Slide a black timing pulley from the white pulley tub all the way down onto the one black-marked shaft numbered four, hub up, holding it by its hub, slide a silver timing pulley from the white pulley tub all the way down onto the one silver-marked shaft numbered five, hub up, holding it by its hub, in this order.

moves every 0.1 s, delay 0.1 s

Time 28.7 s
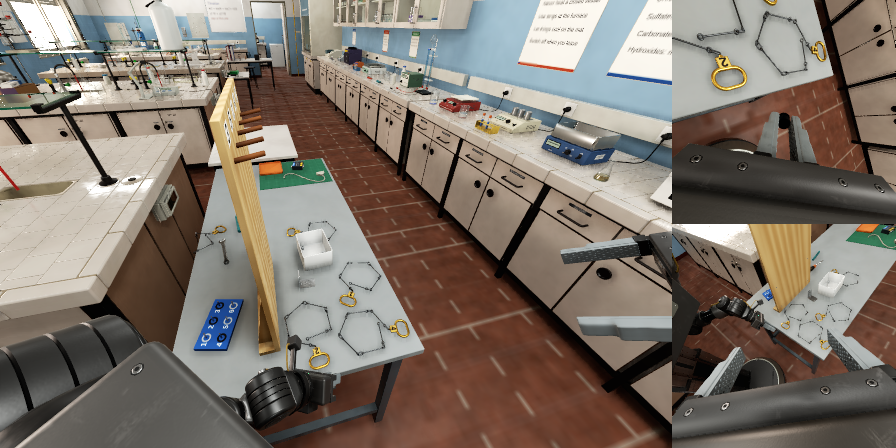C538 R576568303428559536545499589110e650554225 L500671317550574544586459470015e437643232

L502500500 B486499523
R503501500 B493499511
L502501501
hold
hold
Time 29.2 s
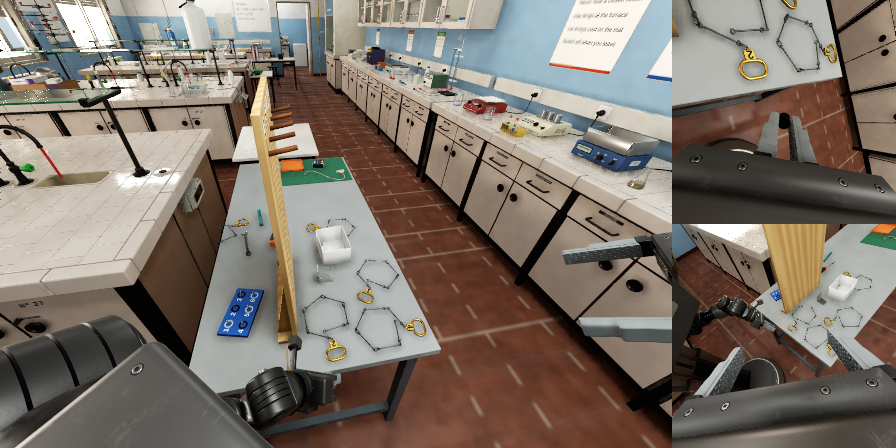C538 R576568303428559537545499589110e649554225 L500671317550574544586459470015e436643229

hold
hold
hold
hold
hold
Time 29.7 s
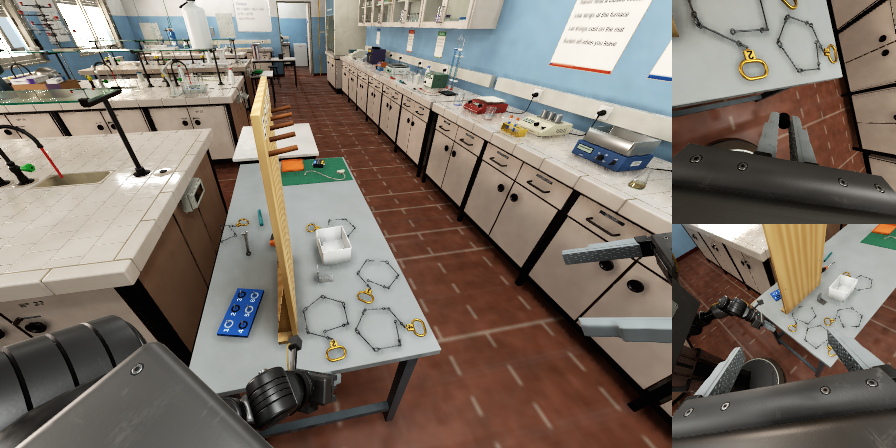C538 R576568303428559536545499589110e649554225 L500671317550574544586459470015e436643229

L494500502501500500500
L485501505503499500500
L473502510505499500500
L463502514506499500500
L452502518508498501500
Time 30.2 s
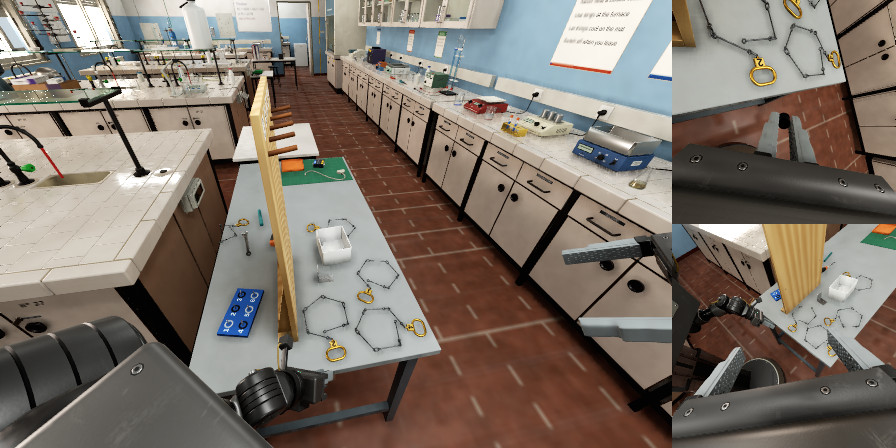C538 R576568303428559536545499589110e649554225 L493672320550572548587461469015e432642229

L445500522510498501500
L441496524512498502500
L441491525512498503500
L441486527511498505500e464484504
L443483528510499506500e464485509
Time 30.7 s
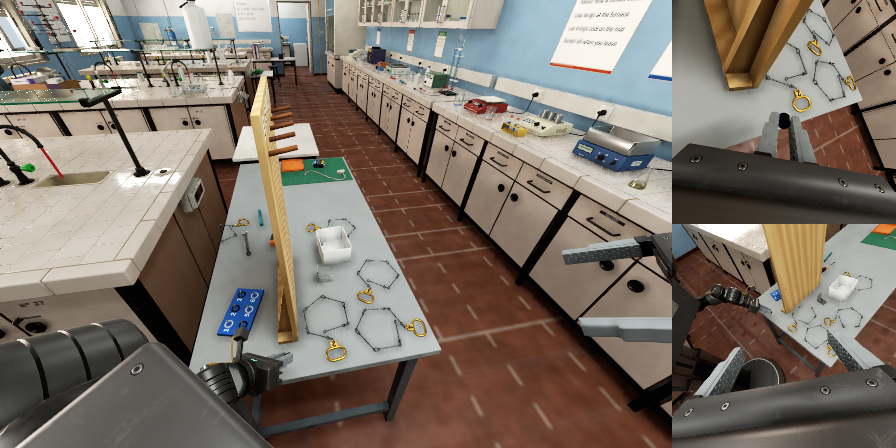C538 R576568303428559536545499589110e649554225 L463669332545564562589471466015e407634230

L446479529509499508500
L447477531507499510500
L450476532503500512500
L453478533499500513500
L461485532493500514500
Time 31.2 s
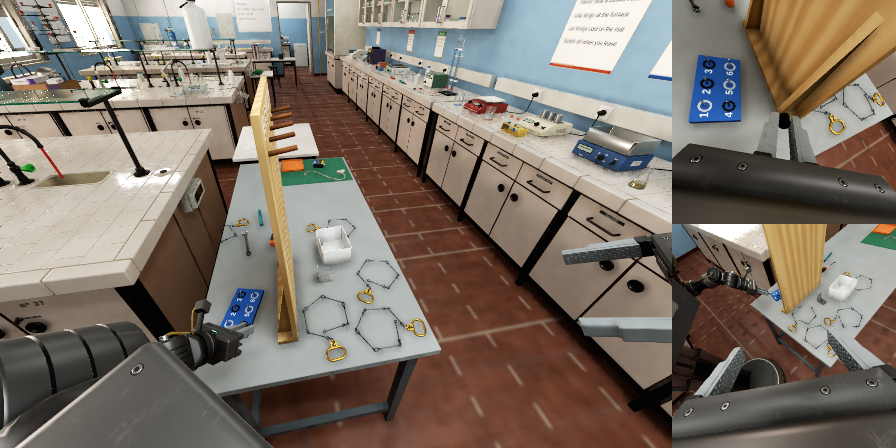C538 R576568303428559537545499589110e649554225 L438658347534565568592489464015e385623244

L469493530488500514500
L478500525484500512500
L485506519482499511500
L490511515482499510500
L492513514481499509500
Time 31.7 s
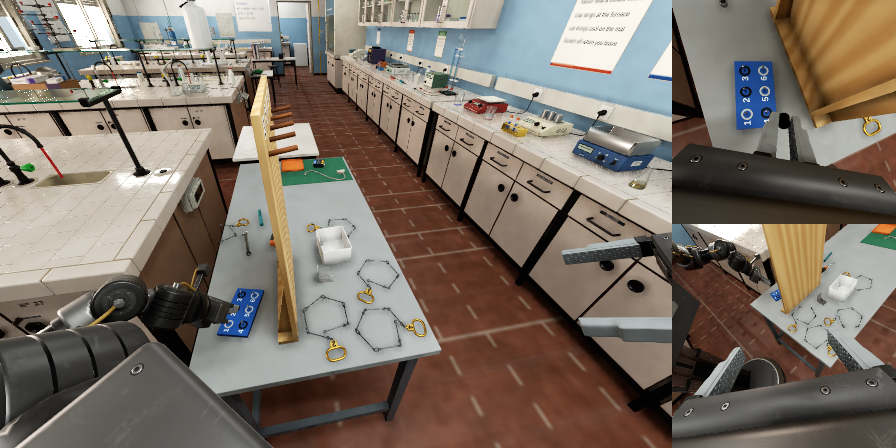C538 R576568303428559537545499589110e649554225 L428658357521583552594498465015e367604276

L494515511481498508500
L496516509480498507500
L497517507481498506500
L496516507482497506500
L497516505483497506500
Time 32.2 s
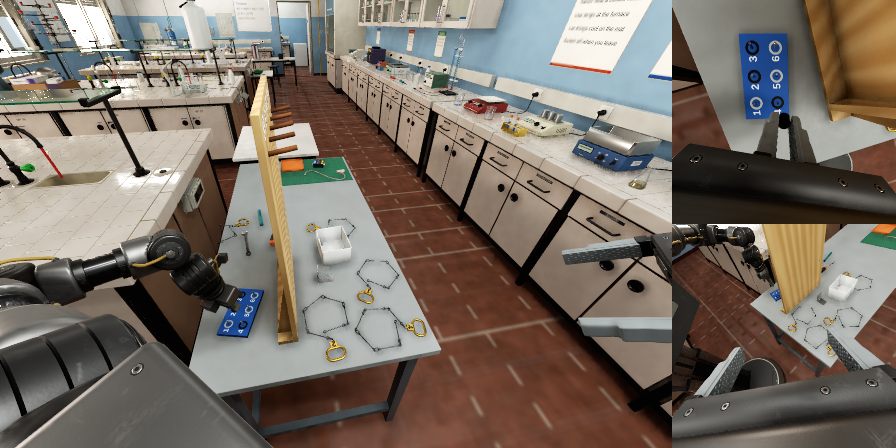C538 R576568303428559536545499589110e649554225 L426666362509597523595499468015e370587310

L498516505483498506500e528516531
L500518504486499504500e526516525
L500519505490499503500e521511519
L501520502495499502500e514508511
L500518501e507501507
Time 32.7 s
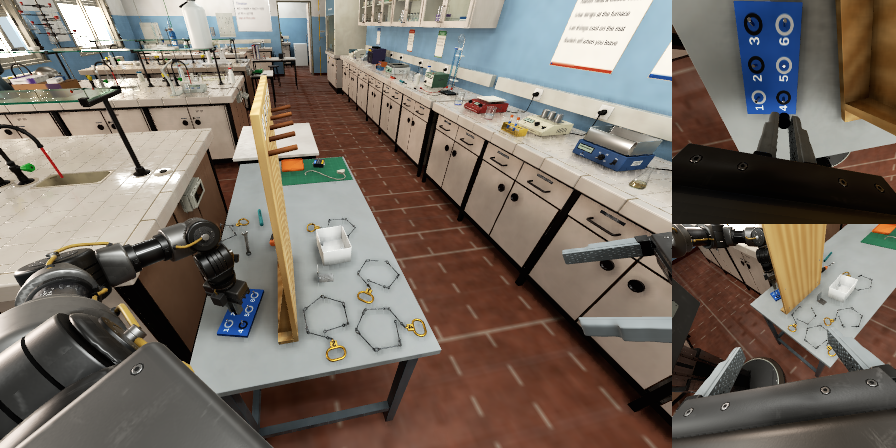C538 R576568303428559536545499589110e649554225 L425675365501600500596499472015e381592324

L500513499
hold
hold
hold
L501506501
L501512502e504503502
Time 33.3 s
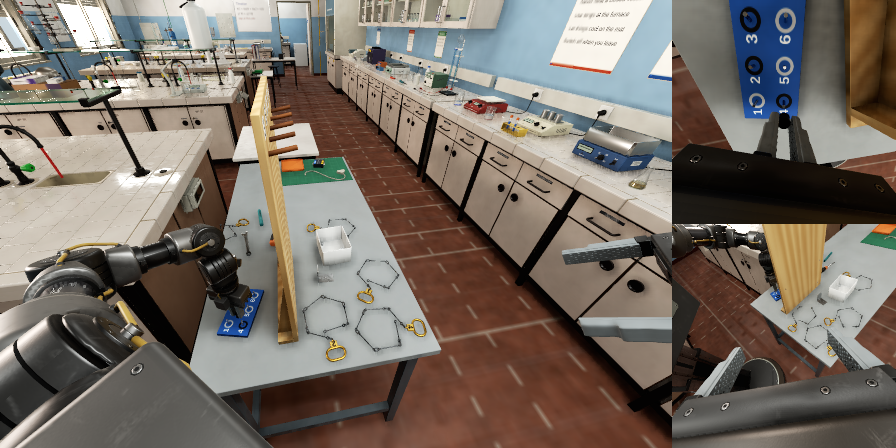C538 R576568303428559536545499589110e649554225 L425679365500600500596500472015e383592326

L500516502e505504503
L500514502e504503503
L500512500e503505501
L500509500e503504500
L500507500500500500500
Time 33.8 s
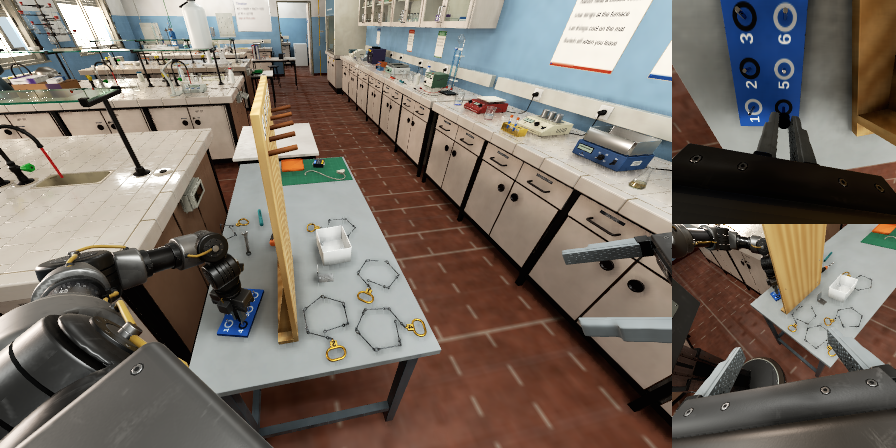C538 R576568303428559536545499589110e649554225 L425686366500600500596500472015e385594326

L500505500
L500503500
hold
hold
hold
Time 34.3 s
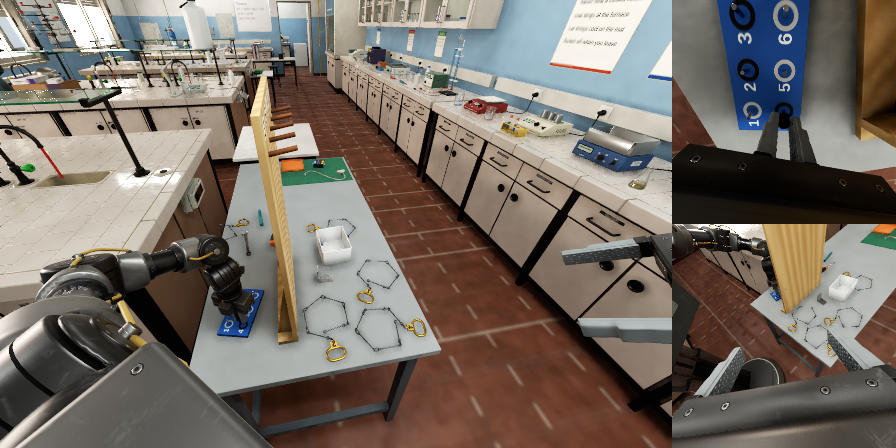C538 R576568303428559536545499589110e649554225 L425688366500600500596500472015e385596326

L500503499
L500506500
L500509500
L500509500
L500509500
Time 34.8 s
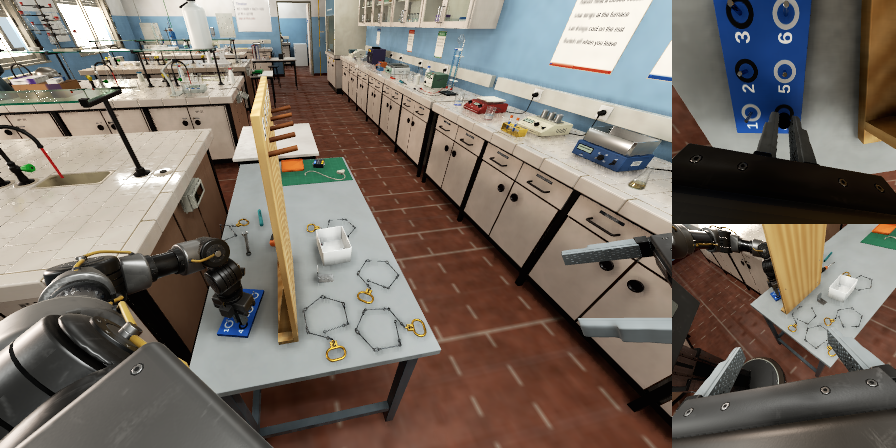C538 R576568303428559536545499589110e649554225 L425691366500600500596500472015e386597326

L500508500
L500506500
L500504500
hold
hold
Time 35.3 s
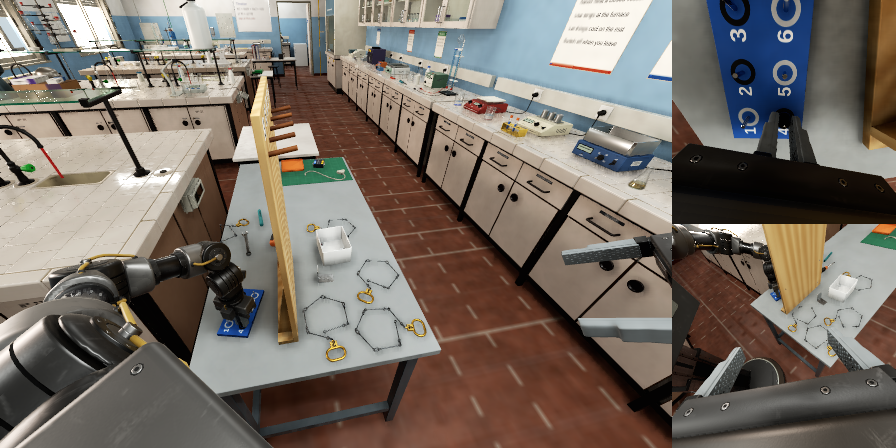C538 R576568303428559536545499589110e649554225 L425693366500600500596500472015e387599326

hold
L500501500500500500513
hold
hold
hold
hold
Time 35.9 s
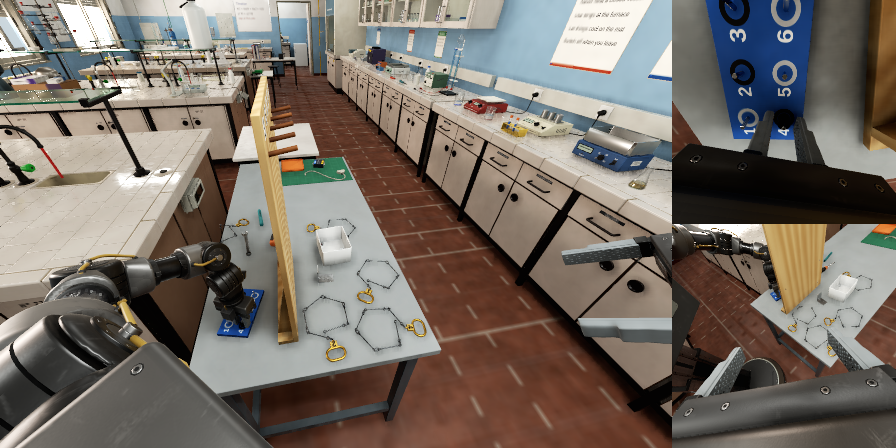C538 R576568303428559536545499589110e649554225 L425694366500600500596500472028e387599326

hold
L500493499
L500485499
L501473498
L502465495501500500500e488472505
L502466488505497500500e481466500
L504473479510494500500
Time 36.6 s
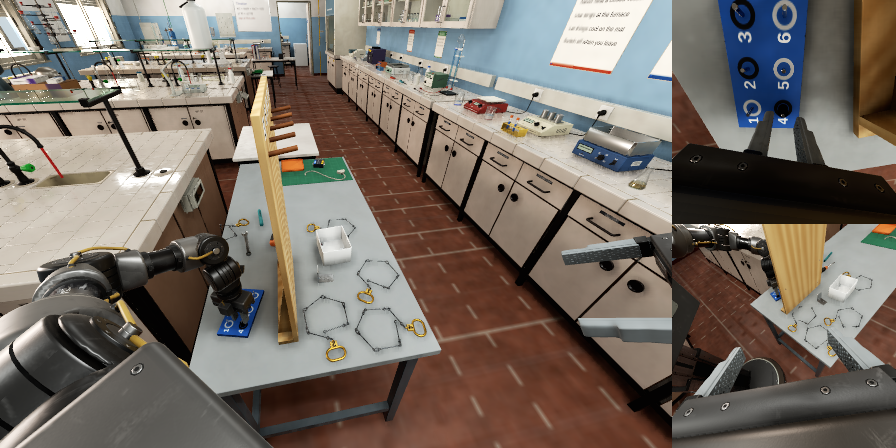C538 R576568303428559536545499589110e649554225 L425683365500600501596501472028e382589327

L507483469514492499500
L509488465517491499500
L513493463516491498500
L519493464515492497500
L527494466514493495500
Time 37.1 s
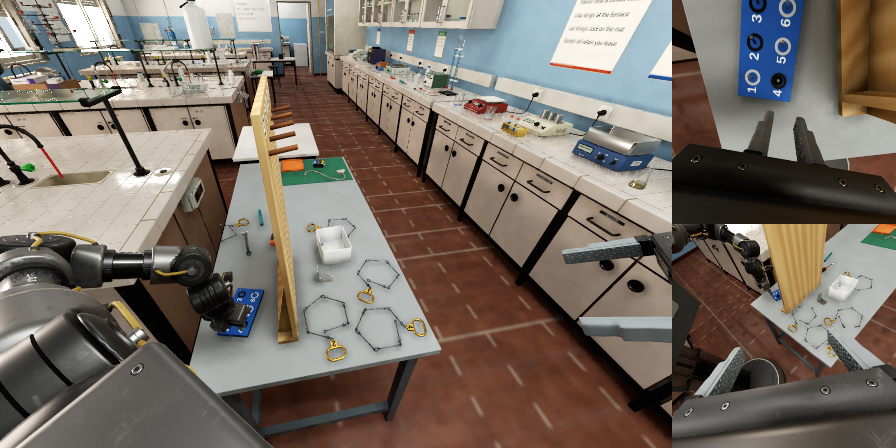C538 R576568303428559536545499589110e649554225 L429675351499597523599505485028e375580322

L533495467513494493500
L538497471510496491500
L542498474508498490500
L545498479507499490500e501543466
L546499482505500491500e501561442
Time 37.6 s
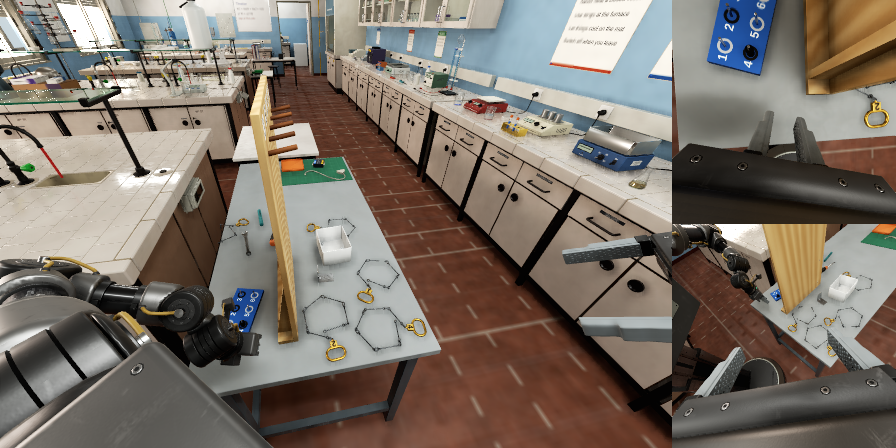C538 R576568303428559536545499589110e649554225 L445673336508590542600494494028e375591316

L546499486504501491500e508574417
L546499488503502491500e522580399
L545498490502502491500e539574400
L548498492502503490500e557566406
L551499494501505489500e564555423
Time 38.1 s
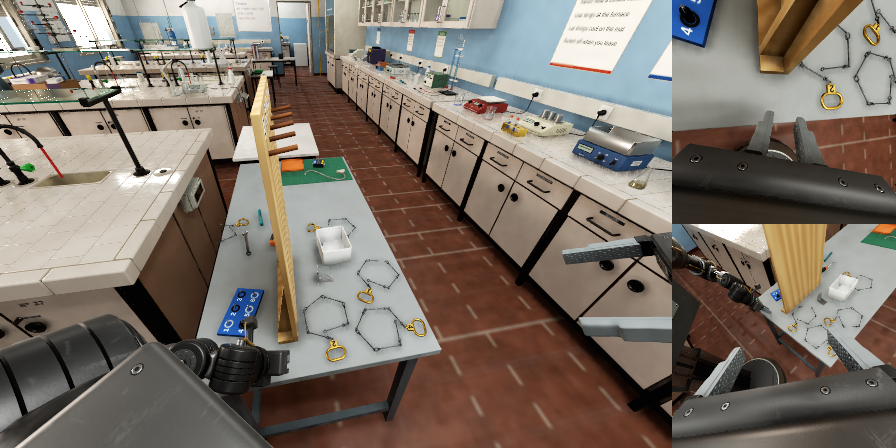C538 R576568303428559536545499589110e649554225 L467674328521586547598480492028e382623280

L553500494501506489500e563542443
L553499494501507490500e555529463
L552499492501507490500e545520477
L545496489502509490500e537513476
L535494483503509492500e530506468
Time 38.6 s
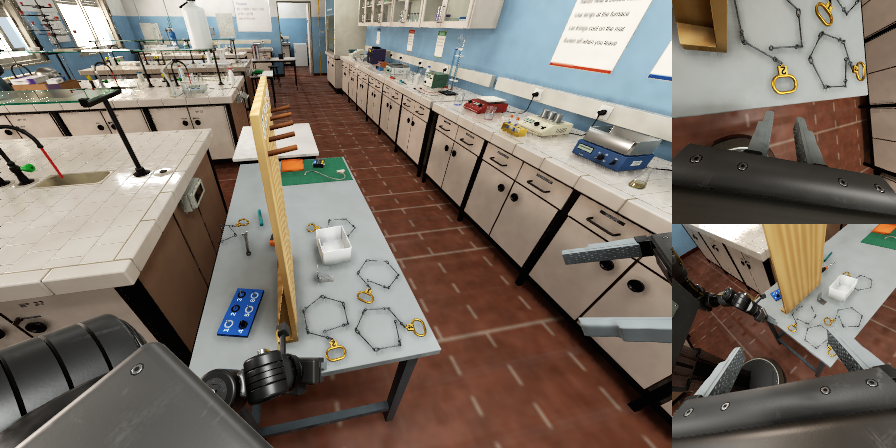C538 R576568303428559536545499589110e649554225 L494673324542580544591463482028e412643253

L519493481504508495500e520499463
L504493482504505498500e510495464
L495495490504503499500e504495474
L496498495502501500500e501497486
Le501499496
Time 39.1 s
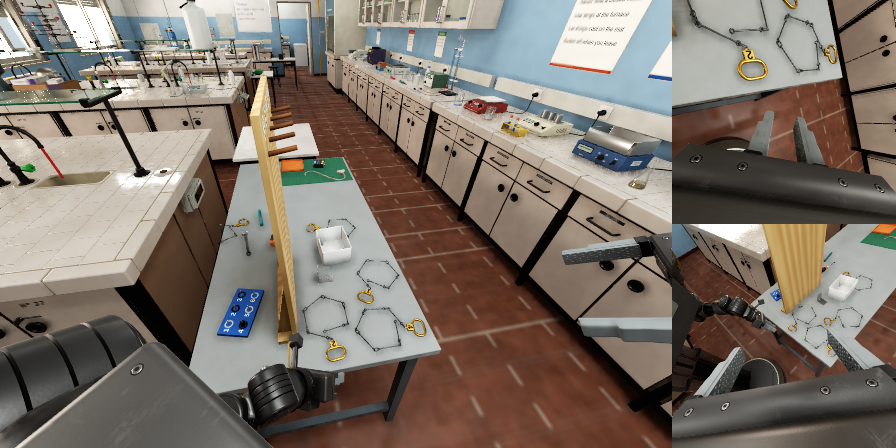C538 R576568303428559536545499589110e649554226 L500671317551574544586459470028e418642240

hold
hold
B501500499
B504500493
B510500483
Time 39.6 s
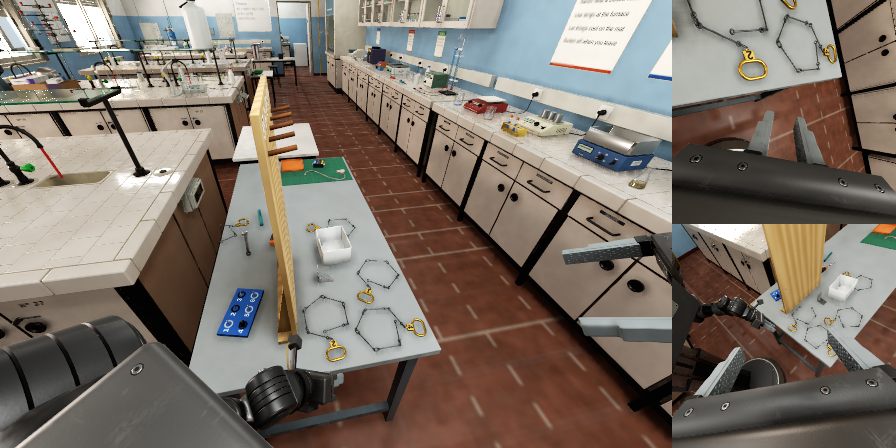C538 R576568303428559536545499589110e649554225 L500671317550574544586459470028e418642240

B517500473
L502500501 B524499465
R503501501 B531499457
B536499449
B540499443
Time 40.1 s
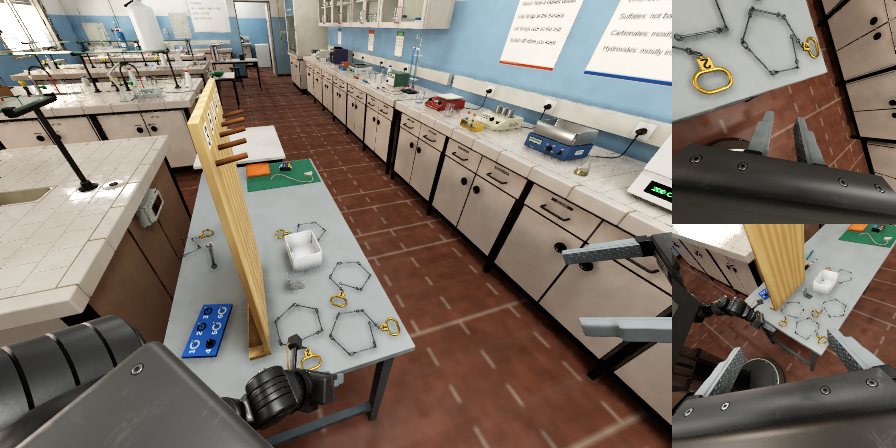C538 R577568303428559537545499589110e649554225 L500670317551574544586459470028e419642240

R501500500 L501500500 B542499435
B545498429
R502500499 B547498423
L501500500 B548498422
B547498423
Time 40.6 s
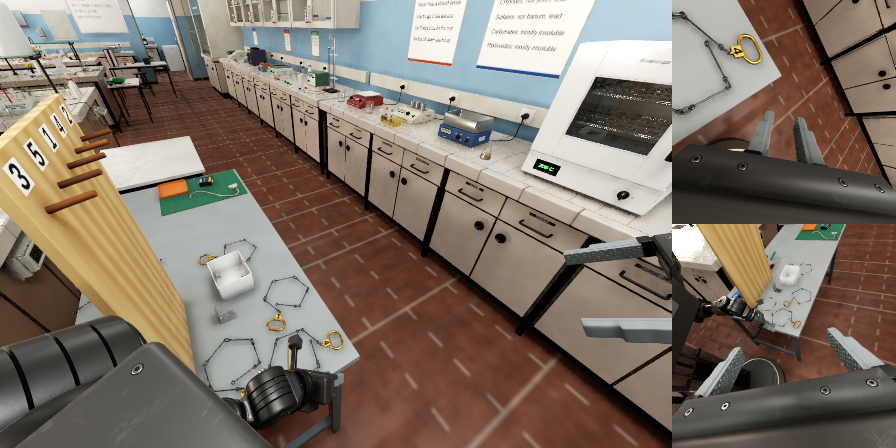C538 R577568302428559537545499589110e651554223 L500670317550574544586459470028e421642243

B545498423
B541498428
B539499433
B534499441
B528499449
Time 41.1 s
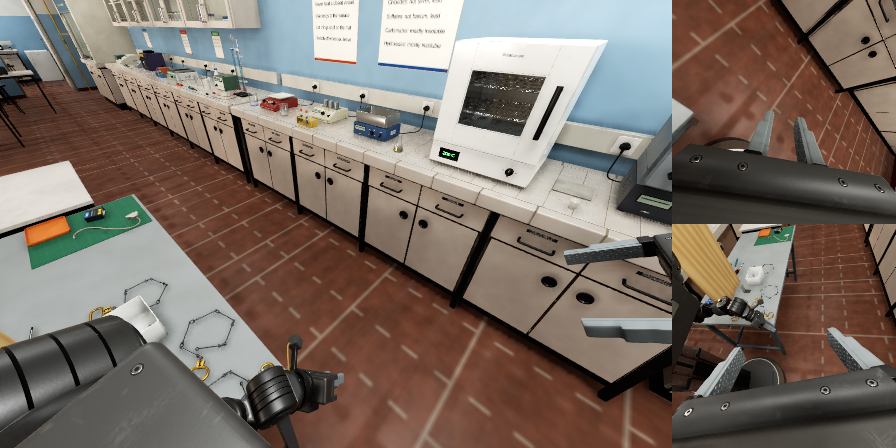C538 R577568303428559536545499589110e650554223 L500671317550574544586459470028e420642242

B522500459
R497499498 B516500472
R497499499 L498499499 B508500484
R497499500
hold
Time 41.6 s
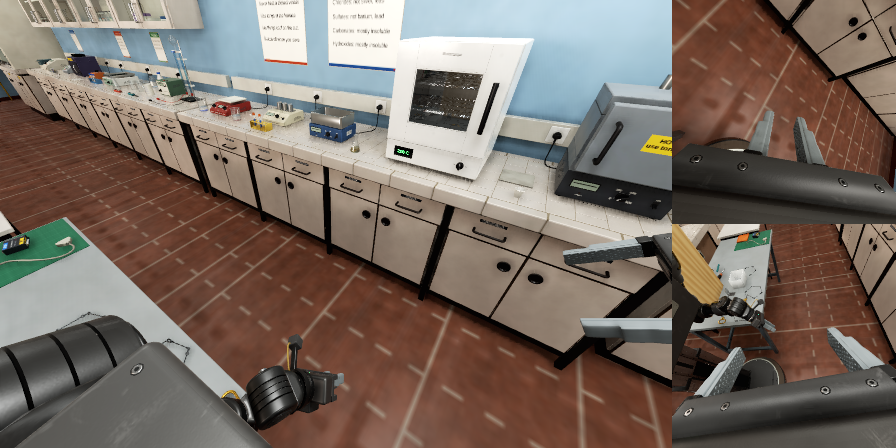C538 R576568303428559536545499589110e648554225 L500671317550575544586459471028e418642239

hold
hold
hold
hold
L499500500
